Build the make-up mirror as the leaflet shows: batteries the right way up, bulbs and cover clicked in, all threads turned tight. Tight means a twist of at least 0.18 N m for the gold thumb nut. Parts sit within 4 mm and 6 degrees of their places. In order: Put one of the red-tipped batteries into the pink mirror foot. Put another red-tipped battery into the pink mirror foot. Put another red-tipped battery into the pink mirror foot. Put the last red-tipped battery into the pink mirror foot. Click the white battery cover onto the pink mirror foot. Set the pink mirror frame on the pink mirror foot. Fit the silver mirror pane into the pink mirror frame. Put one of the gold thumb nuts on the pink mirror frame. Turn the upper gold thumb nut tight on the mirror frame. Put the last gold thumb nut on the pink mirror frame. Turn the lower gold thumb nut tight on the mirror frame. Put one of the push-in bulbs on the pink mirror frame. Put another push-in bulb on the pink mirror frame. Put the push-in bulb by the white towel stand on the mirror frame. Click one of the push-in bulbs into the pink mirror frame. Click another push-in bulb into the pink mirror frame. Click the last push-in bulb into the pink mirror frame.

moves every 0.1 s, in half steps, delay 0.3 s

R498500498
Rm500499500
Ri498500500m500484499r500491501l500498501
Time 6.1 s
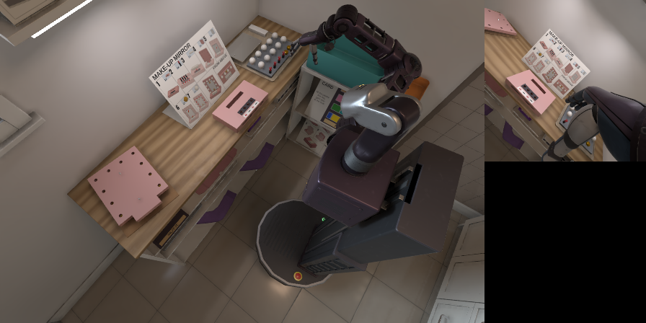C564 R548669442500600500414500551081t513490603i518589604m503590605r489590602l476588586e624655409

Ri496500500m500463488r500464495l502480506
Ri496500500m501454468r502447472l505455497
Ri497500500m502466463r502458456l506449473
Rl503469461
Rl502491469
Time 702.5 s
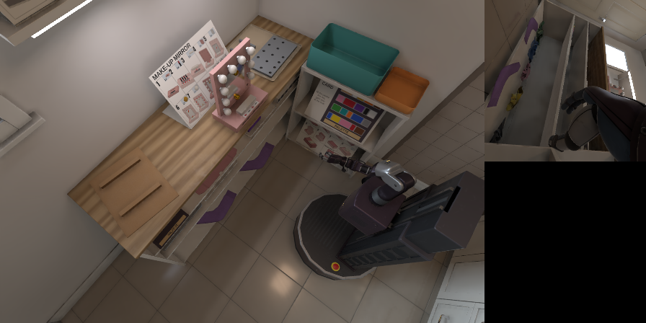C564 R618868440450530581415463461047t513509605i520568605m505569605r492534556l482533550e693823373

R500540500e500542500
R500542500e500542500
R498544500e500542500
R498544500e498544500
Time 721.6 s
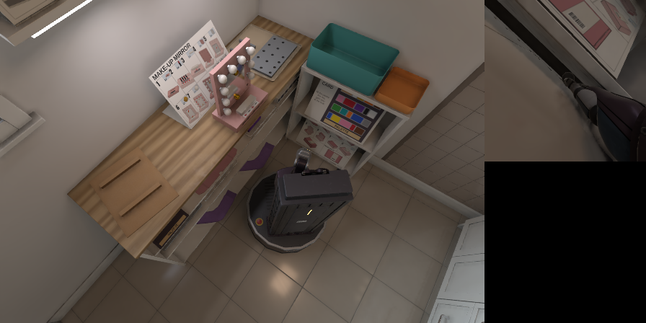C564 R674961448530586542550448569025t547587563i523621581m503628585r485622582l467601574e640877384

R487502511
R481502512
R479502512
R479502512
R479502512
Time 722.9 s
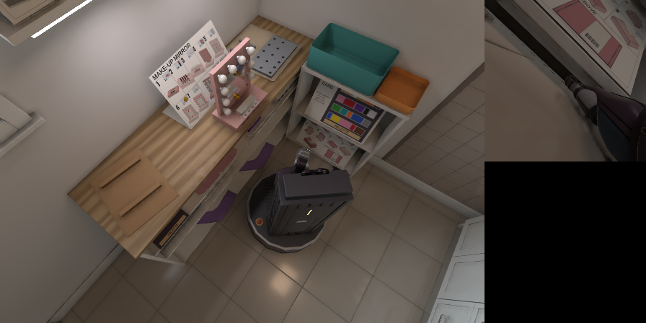C564 R665961453529586543550448570025t547587563i523621581m503628585r485622582l467601574e638878384

hold
R496502506504504496500
R491500509
R487502511504504496500
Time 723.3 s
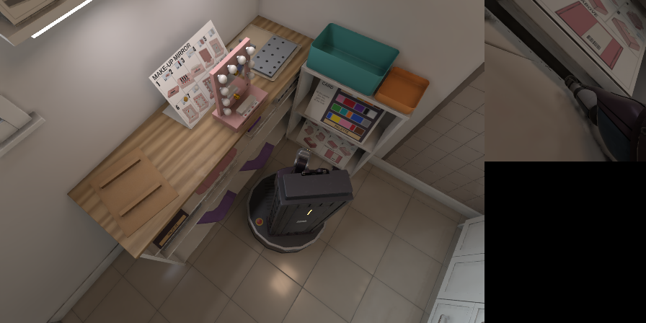C564 R665961453530585543549448570025t547587563i523621581m503628585r485622582l467601574e638878384

R487502511
R489502509
hold
hold
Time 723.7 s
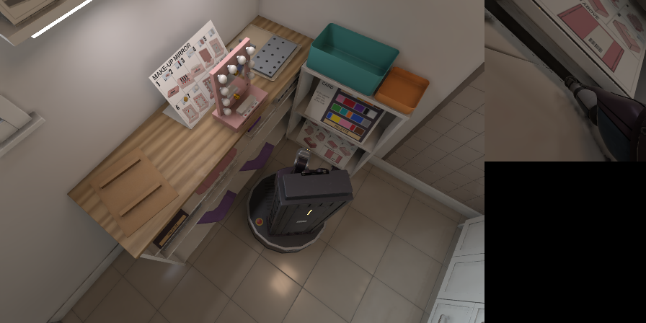C564 R663960454530585543549447569025t547587563i523621581m503628585r485622582l467601574e637879384

hold
hold
R496502504
R492502503
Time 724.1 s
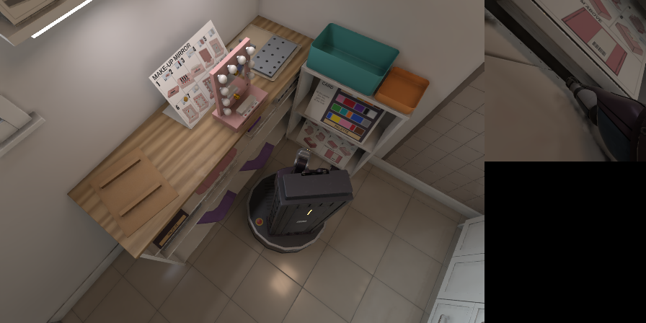C564 R662960455530585543550448569025t547587563i523621581m503628585r485622582l467601574e637879384

R490504503502502500500
R492504501502504504500
R492506501501504508500
R496504500501504508500
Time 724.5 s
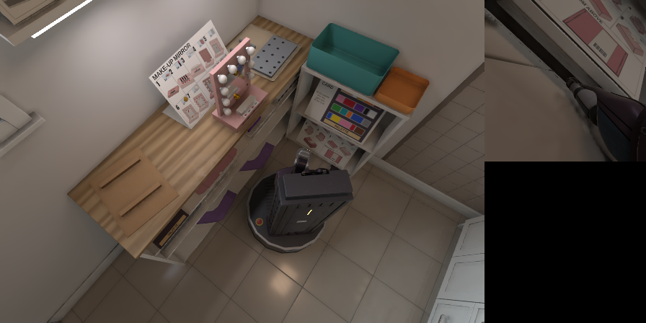C564 R661961455529585543550448569025t547587563i523621581m503628585r485622582l467601574e637879384

R496502500
R500502500502502500500
Ri499498502
hold
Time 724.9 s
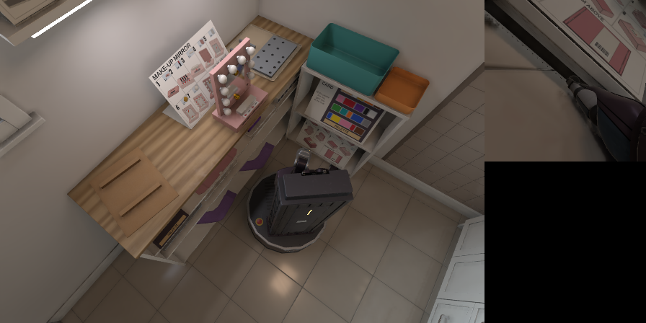C564 R659961455524587543554452569026t547587563i523622580m503628585r485622582l467601574e637879384

R500502498i499498502
R498502494
R495502488i499498502
R494502481i499498502
